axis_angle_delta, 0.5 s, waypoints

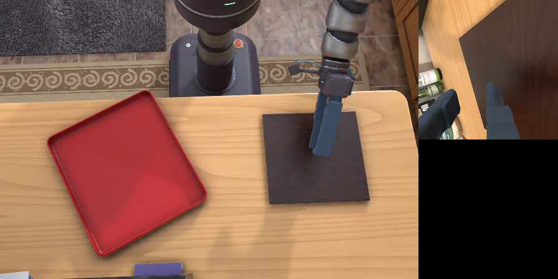R 574 224 52, 78 -15 -60, -60 10 -80, 46. Camera 854 -54 986, -31 1 -95, 4 100 0

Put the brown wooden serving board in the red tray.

position: -0.1 -0.1 0.0; rotation: 0.80 0.27 -0.54 0.1
